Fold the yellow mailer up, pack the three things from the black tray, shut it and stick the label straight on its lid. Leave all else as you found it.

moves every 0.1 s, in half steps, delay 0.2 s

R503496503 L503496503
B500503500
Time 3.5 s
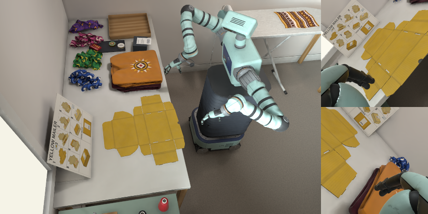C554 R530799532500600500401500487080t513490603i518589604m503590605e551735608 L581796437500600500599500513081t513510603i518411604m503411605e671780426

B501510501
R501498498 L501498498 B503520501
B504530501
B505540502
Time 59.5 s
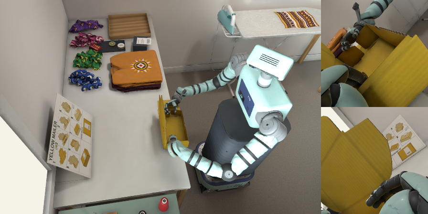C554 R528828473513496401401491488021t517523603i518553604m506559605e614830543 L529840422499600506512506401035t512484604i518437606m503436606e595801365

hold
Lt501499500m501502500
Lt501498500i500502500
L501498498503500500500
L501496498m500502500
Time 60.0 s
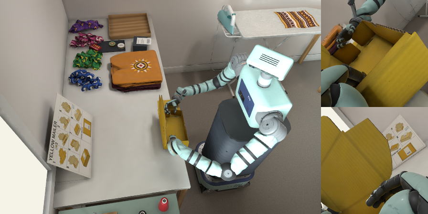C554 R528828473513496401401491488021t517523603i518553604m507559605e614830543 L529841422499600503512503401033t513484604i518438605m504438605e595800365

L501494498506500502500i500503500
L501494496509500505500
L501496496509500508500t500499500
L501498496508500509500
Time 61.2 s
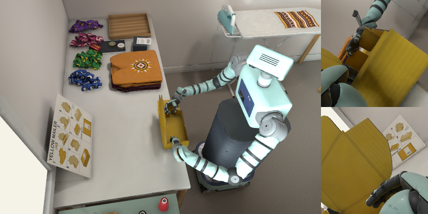C554 R528828473513496401401491487021t517523603i518553604m507559605e614830543 L530840419476595518508520402032t513483604i518438606m503439605e606808361

L501498496504502514500i500503499m501501500
L500498497501500511500
hold
hold
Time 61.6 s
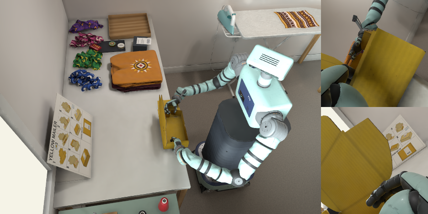C554 R528828473513496401401490488021t517523603i518553604m507559605e614830543 L530839419466591522504524403032t513483604i517438606m503439605e610811361

L500498500
hold
Li501503499
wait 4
Li499503500
Lm499500500
L500498500501502498500
L500496500503502500500
hold
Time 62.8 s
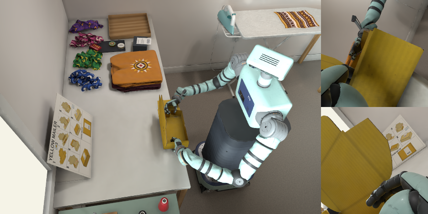C554 R528828473513496401401491488021t517523603i518553604m507559605e614830543 L530839419463591521503524403032t513483604i518439605m504439605e611811361

L501496498503500500500
L501496498504502501500m501500500
Li500503499
hold
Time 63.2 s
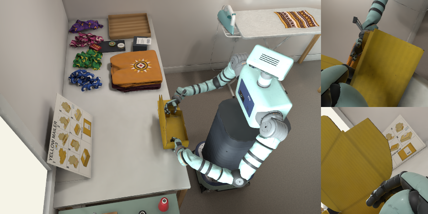C554 R528828473513496401401490488021t517523603i518553604m507559605e614830543 L530839419464590524502526404032t513483604i517438606m503439605e611811361

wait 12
Li501503500
L498496499
hold
L500498500i500503500
hold
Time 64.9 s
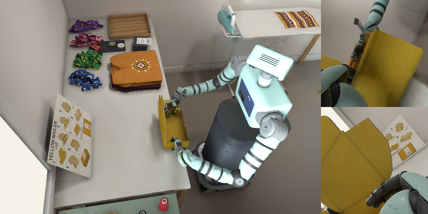C554 R528828473513496401401491488021t517523603i518553604m507559605e614830543 L530838419463590525501527404032t513483604i518439605m504439605e611811361

Li499503500
Li499503499
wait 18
Li499503499
hold
hold
Li500503500
hold
hold
hold
hold
hold
hold
hold
Li501503499
hold
hold
hold
hold
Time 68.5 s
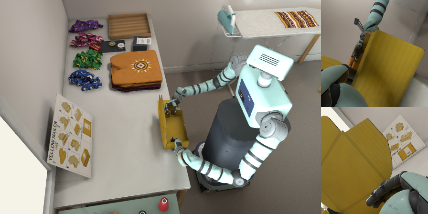C554 R528828473513496401401491487021t517523603i518553604m507559605e614830543 L530838419463590525501527404032t513483604i518439605m504439605e611811361

hold
Li499503500
hold
hold
hold
hold
hold
hold
hold
hold
hold
hold
Li500502499
hold
hold
hold
Li500503500
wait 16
Li501503500
hold
hold
hold
Li499503499
hold
hold
hold
hold
hold
hold
hold
hold
hold
hold
hold
hold
hold
hold
Li500502500
hold
hold
hold
hold
hold
hold
hold
Li499503499
hold
hold
hold
Li500503500
hold
Li501503500
hold
L499500502498498499500
Li500503499
hold
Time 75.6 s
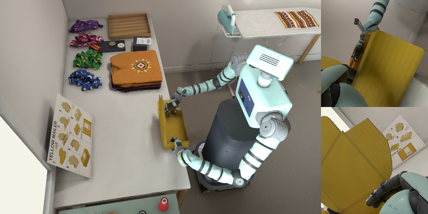C554 R528828473513496401401491487021t517523603i518553604m507559605e614830543 L530838419463590525502527404032t513483604i518439606m504439605e611811361

L500500500497500500500
hold
hold
L500500500
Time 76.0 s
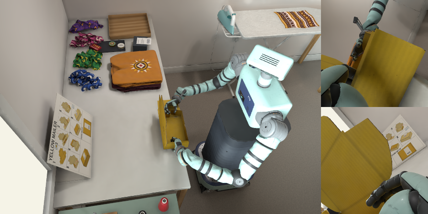C554 R528828473513496401401491487021t517523603i518553604m507559605e614830543 L530839419464590523503526403031t513483604i518439605m504439605e611811361

L499500502497500500500
hold
L502500501
Li499502500
hold
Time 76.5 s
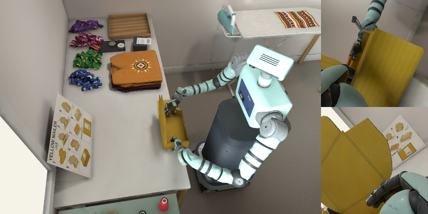C554 R528828473513496401401491487021t517523603i518553604m507559605e614830543 L530839419463590522502524403031t513483604i518439605m504439605e610811361

Li500501500
hold
Li500501500
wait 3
Li501502500
hold
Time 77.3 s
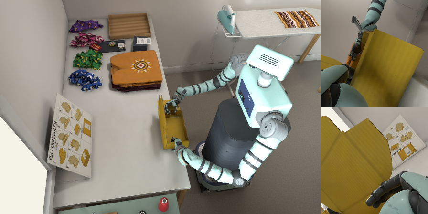C554 R528828473513497401401491487021t517523603i518553604m507559605e614830543 L530839419463590522503524403032t513483604i518438605m504439605e611811361

hold
hold
Li500502500
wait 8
Li499502500
hold
hold
hold
hold
hold
Li501503499
hold
hold
hold
hold
L499498502i500501500m500499500
L499500504t500503500i500498500m500497500
L499500507
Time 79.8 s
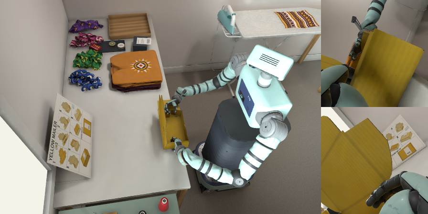C554 R528828473513497401401491487021t517523603i518553604m507559605e614830543 L530839419463590522503524403031t513483604i518439605m504439605e611811361

Lt500502500i499498500
hold
hold
hold
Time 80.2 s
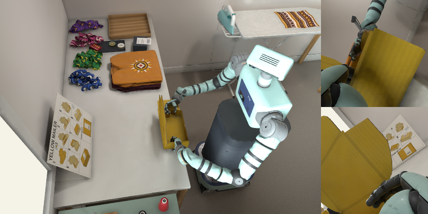C554 R528828473513497401401491487021t517523603i518553604m507559605e614830543 L530839420464590522503524403037t513485604i518436605m504436605e610811362

Lt500497500m500503500
Lt500495500m500505500
Lt500495500i501500500m500505500
Lt500495500m499500500
Lt500496500m500499500
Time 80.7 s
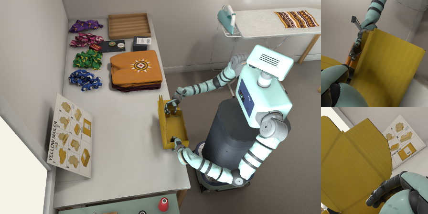C554 R528828473513497401401491488021t517523603i518553604m507559605e614830543 L530839420463590522502524403034t513483604i517436605m504438605e610811362

Lt500496500
Lt500496500
Lt500496500
Lt500495499i499504500m500503499
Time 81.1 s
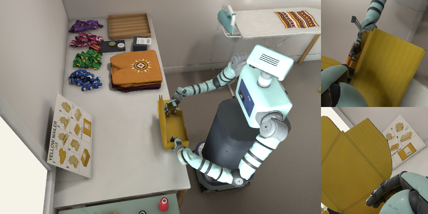C554 R528828473513497401401491488021t517523603i518553604m507559605e614830543 L530839420463590522502524403028t513477605i518435605m504437606e610811362

Lt501484495i499512498m500508498
Lt503474489i499519495m500511496
Lt503473488i500517495m500510497
Lt504473488i500513496m500508498
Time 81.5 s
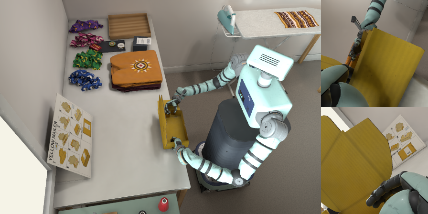C554 R528828473513497401401491487020t517523603i518553604m507559605e614830543 L530839419463591522503524403020t513474604i517441605m504442605e610811361

Lt504475488
L501496508500500500500t504475488i500506499m500503500
Rt496499501 L499496507i500504499
L500496506
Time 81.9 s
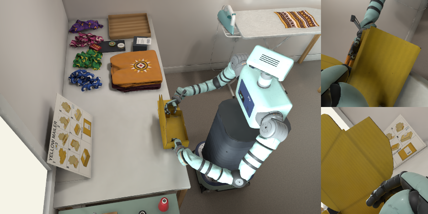C554 R528828472513497401401490487020t517523603i518553604m507559605e614830543 L530840418463591521503523403006t513469603i518451602m504450602e610811361

Ri500501501m497497500 L500496506i499505498m500502499
L499496504
Rt496499500i500501501 L500496503m500503498
Rt496498500i500502500
Rt496497500i500502500m497497499 L500496503
Rt496496500i500503500
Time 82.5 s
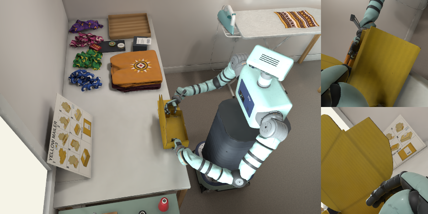C554 R528828473513497401401490488023t517522604i518554605m507560605e614830543 L530840418464591520503523403005t513468603i517451603m504450603e610811361

hold
Rt496499500i499500500
Rt496503499i500497499m497496499
Rt497505499i500496499
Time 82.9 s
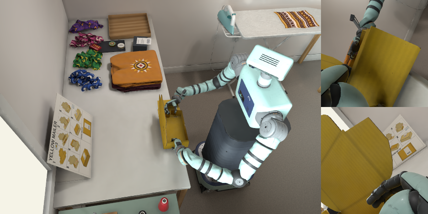C554 R528828473513497401401491487025t517520604i517556605m507560605e614830543 L530840418464591520504523403005t513468603i517450603m504450602e610811361

hold
hold
Rt496501500 Lm500504498
hold
Rt496498501i500501501m497497500 L500502503
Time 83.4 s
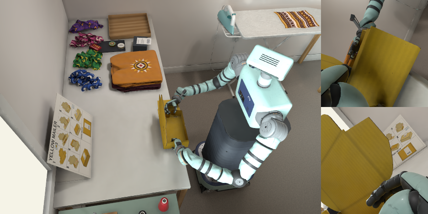C554 R528828473513497401401490488020t517523603i518553604m507560605e614830543 L530840418464591520504523403005t513468603i517450603m504450602e610811361

L500512503
Rt496498500i500502500 L500520503
Rt496498500i500502500m497497499 L500528503
Rt496497500i500502500 L500532503t504478489i500508497m500502500
Rt496496500i500502500m497497499
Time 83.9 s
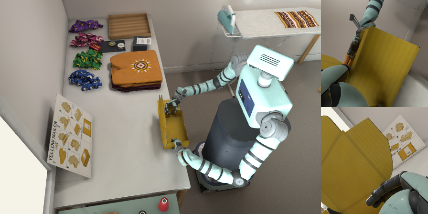C554 R529828473513497401401491487023t517522604i518554604m507561606e614830543 L530841418463591520504523403005t512468602i517451603m503450602e611811361

Rt496497500
Rt496499500i500499500m497496499
Rt497503499i500497500m497495499
Rt497504499i500496499 L499530504
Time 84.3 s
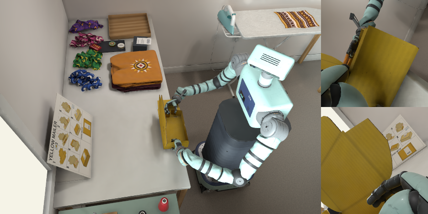C554 R529828473513496401401491487025t517521604i518557604m507561605e614830543 L530841418464591520505523403004t511467602i517451603m503450603e611811361

L499532504
Rt496500500i500499500 L499534504
hold
Rt496498500i500501500
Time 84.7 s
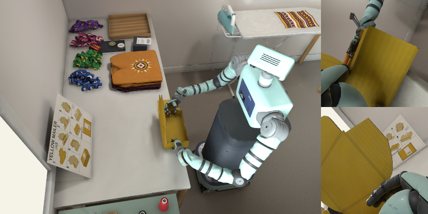C554 R529828473513496401401490487020t517525603i518553604m506561605e614830543 L530841418464591520505523403004t510467602i517451603m503450603e611811361

Rt496497500i500502500m497496499
Rt496496501
Rt496496501i500502501 L499534502509506502500
Rt496499500i500499500m497495499 L497534500520512504500
L498534499523512507500
R497512497i500499500
Rt496499500
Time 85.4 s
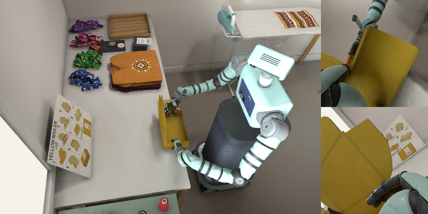C554 R529828473513496401401490487023t517522604i518555605m506561605e614830543 L530841419465590525503528404006t510470602i517451602m503451603e611812362

Ri500501500
Rm497497500 L498534496
hold
L498526496507508504500t503486496i500503499
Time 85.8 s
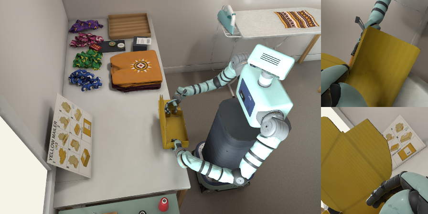C554 R529828473513496401401490488024t517521604i518555604m506559605e614830543 L530841419464589527503530405007t510471602i517452602m503451602e611813362

L500514497503508500500t501500500i499500500m500501500
L500502497498506499500t500501500i500499500m500499500
L498490499494504498500
L500484500492502493500i501501500
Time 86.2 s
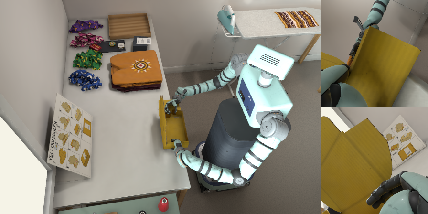C554 R529828473513496401401490488024t516520604i518555604m506559605e614831543 L530841419466591525503528404008t510472603i517451602m503451603e611812362

L499488502492498488500
Rt497500500 L497496503490498484500t503500501i500494502m500497502
L497498503490498481500t503496500i500497501m500499501
Rt497499500i500501500 L499498502492498485500t503491498i500501500m500501500
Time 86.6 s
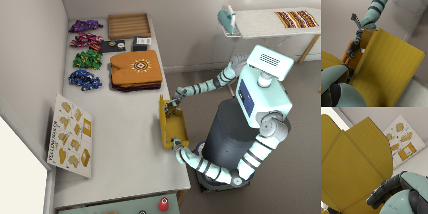C554 R529828473513497401401490488023t516520604i518555604m506558605e614831543 L530839419473594518506520402010t510472603i518450603m503449603e607808360

hold
Ri500501501m497500500 L500500500500500497500t501494499i500503500m500504499
Rt497501500i500500501m497499500 Lt501497500i500500501m500502500
Rt497503500i500499500m497499499 Lt501499500i500499501m500501500
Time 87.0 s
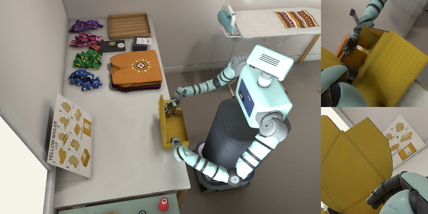C554 R529828472513496401401490488025t516519604i518556604m506558605e614831543 L530839418480597514508515401009t512470603i518448604m503448604e603805360

Rt497502500 Lt500499500
Rt497500500m497500500 Lt500499500i500499500
Rt496498500i500501500 Lt501500500i500499500m500501500
Rt496497500i500502500 Li500499500
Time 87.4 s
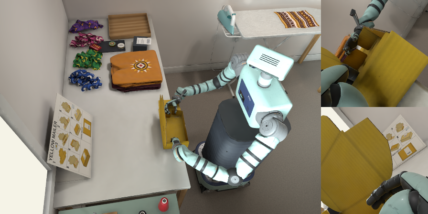C554 R529828472513496401401490488023t517520604i518555605m506558605e614831543 L530839419481597514508516402011t511472604i518447605m503448604e603805360

Rm497500500 Lt501500500i500499500
Ri500502501
Rt497500500i500500501 Li500499500m501501500
Rt497503500i500498500m497499500 Lt500498500i500501500m501502500
Lt501489497i500506499m500505499
Rt497500500i500499500 Lt502479492i499513496m500509497
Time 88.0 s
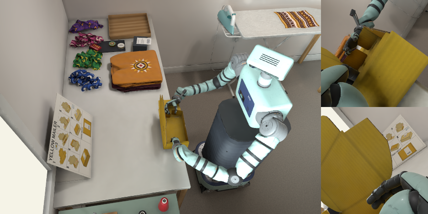C554 R529828473513497401401490487025t516519604i518557605m506558605e614830543 L530839419481597514508516402013t512472604i518446605m504448605e603805360

Rt496498500i500501500m497500500 Lt504473487i499516494m500511495
Ri500502500
Rt496497500 Lt503475487i500513494m501510495
hold
Ri500501500
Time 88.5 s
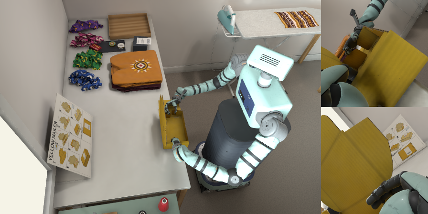C554 R528828472513497401401490487026t516518604i518557605m506558605e614830543 L530839418481597514508515402004t512468603i518452604m504451604e603805360

hold
Rt497499500 L499498504502500504500
Rt497500500i500499500 L500498503503500508500
Rt497501500 L500496503504502514500
L500498503506504518500
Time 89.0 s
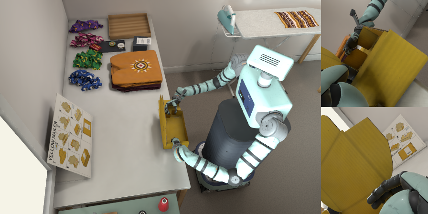C554 R528828472513497401401490487027t516518604i518558605m506558605e614830543 L530839418479597514508516402004t512468603i518452604m504451604e604805360

L502498501507504519500
Rt497499500 L502498501508502518500
Rt496498500i500501500
L497496503502502504500
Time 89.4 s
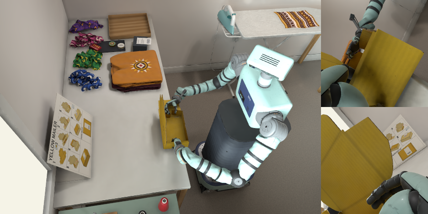C554 R529828473513497401401490487025t516519605i518557605m506558605e614831543 L530839418466592520503522402004t512467603i518451604m504451605e609809360

Rt496498500
L500498503
L500500503
L500506503t501476488i498513495m500511494
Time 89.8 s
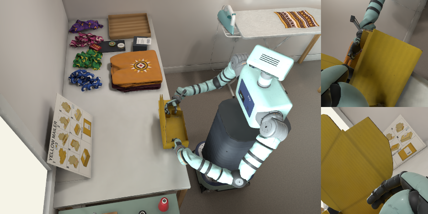C554 R528828473513496401401490487027t516518605i518557605m506558605e614830543 L530839418465591520502522403004t513467603i519451604m504451605e609810360

Rt497500500 L500512503
Ri500499500 L500516503503500503500
L499524502
L499530502t505475488i500514494m499509496
